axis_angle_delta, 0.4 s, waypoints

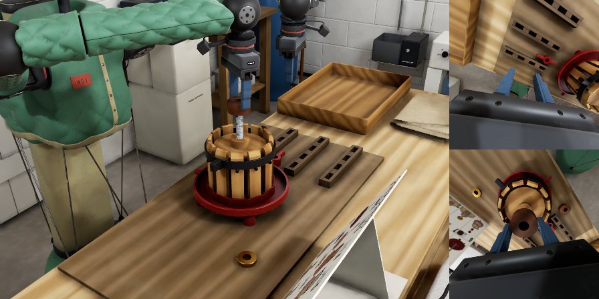R 812 -7 1160, -1 -3 -100, -92 40 0, 53. L 746 298 1114, 0 0 -100, 34 -94 0, 40. Camera 1528 -812 1629, -60 63 -49, 73 68 -3

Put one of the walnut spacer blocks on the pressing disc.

right position: 0.0 0.0 -4.3; gripper: 4.3
left position: 0.0 0.0 0.0; rotation: 0.94 0.22 -0.26 0.1
